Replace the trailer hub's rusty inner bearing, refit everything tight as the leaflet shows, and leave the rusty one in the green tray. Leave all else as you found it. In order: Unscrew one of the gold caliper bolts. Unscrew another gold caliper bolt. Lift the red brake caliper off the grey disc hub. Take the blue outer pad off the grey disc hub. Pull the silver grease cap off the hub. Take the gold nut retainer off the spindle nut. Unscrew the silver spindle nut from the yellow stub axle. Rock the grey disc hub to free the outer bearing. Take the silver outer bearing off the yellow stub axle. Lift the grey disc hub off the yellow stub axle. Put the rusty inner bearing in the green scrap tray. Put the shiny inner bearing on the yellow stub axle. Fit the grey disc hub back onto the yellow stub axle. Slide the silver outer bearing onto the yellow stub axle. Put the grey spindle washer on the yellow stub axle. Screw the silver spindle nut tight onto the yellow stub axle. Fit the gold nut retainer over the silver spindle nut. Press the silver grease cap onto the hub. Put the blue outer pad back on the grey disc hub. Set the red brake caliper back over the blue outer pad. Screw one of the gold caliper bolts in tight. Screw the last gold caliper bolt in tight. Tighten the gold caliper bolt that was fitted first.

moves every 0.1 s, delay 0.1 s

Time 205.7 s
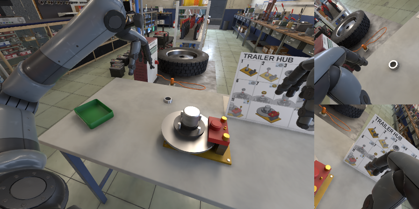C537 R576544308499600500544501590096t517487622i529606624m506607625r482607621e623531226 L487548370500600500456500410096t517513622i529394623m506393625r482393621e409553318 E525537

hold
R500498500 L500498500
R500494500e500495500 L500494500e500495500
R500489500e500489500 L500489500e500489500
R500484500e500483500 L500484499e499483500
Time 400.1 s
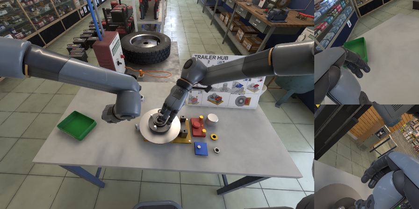C548 R514615333472596493452479415032t517522623i526571624m506571625r487540566e589531306 L460626337517594530592495461063t517493624i527413625m506413625r487460567e410525298 E498549

L507531502516545486500
L510529501513538486500
L506517498506521491500
R501500500 L502505498502507497500
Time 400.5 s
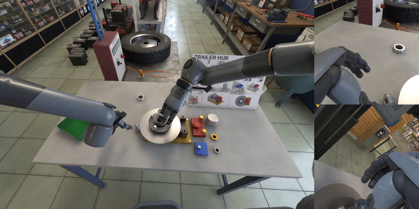C548 R515615333472596493452480415031t517523624i526571624m506571625r487540566e589531306 L465636337549583528559491420063t517493624i527413625m506413625r487460567e398531290 E498549

hold
L501500499
hold
R499500500
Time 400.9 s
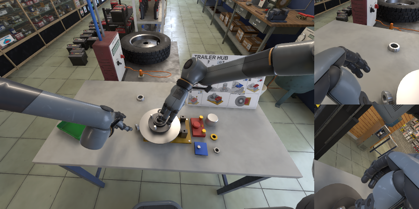C548 R515615333472596493452480415031t517523624i526571624m506571625r487540566e589531306 L464636337550582528558492419063t517493624i527413625m506413625r487460567e397531290 E498549

R499501501 L498500501
R499501501
L500500501
R500500500
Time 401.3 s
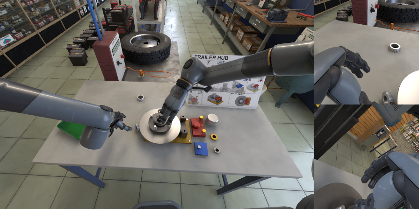C548 R514616334472596493452480415031t517523624i526571624m506571625r487540566e589531306 L464636337550582528558492419063t517493624i527413625m506413625r487460567e397531290 E498549

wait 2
Lm500501500
Lt500504500i501495501m500510498
Lt500511500i501489501m500530483
Lt500517499i501485500m500537465
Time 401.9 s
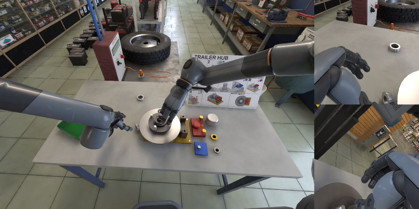C548 R514616334472596493452480415031t517523624i526571624m506571625r487540566e589531306 L464636337550582528558492419063t517498624i528407626m506428620r487460567e397531290 E498549

Lt500515498i501488498m500528456
Lt500509498
hold
Lm500501496
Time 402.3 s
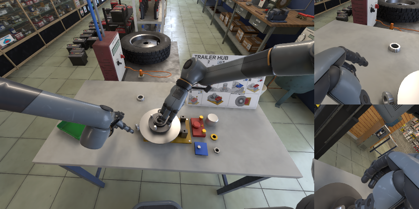C548 R514616334472596493452480415031t517523624i526571624m506571625r487540566e589531306 L464636337550582528558492419070t517512622i529395624m506456576r487460567e397531290 E498549

hold
L500501500t500498501i499507502
L503505500500499499500t500492502i499513502
L506509500t500489502i498515501
L508511500501499499500t500489501i499511500
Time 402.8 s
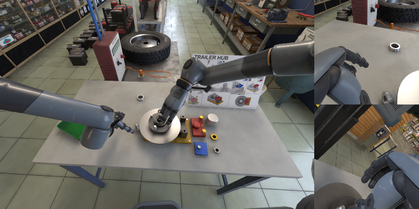C548 R514616334472596493452480415031t517523624i526571624m506571625r487540566e589532306 L465638338550582528559491420060t517507623i528405626m506456575r487460567e398533292 E498549

L508512500501498498500t500489500i499509500
L508512500501499498500t500491500i500503500
L510512498501499498500t500491500i500503500e510512511
L518514494499500497500t500497500i500503500e546490530
